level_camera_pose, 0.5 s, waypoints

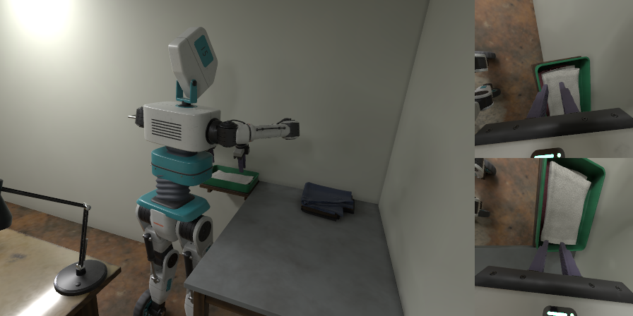R 68 606 1584, 12 93 34, 32 -36 88, 29. L -123 607 1652, 12 93 34, 31 -36 88, 29. Base. Camera 751, 2 32 95, 100 -6 0
R517651646512593534532464588029 L469652663512593534531464588029 B500500500

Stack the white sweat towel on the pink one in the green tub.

R516646644512593534532464588029 L468646661512593534531464588029
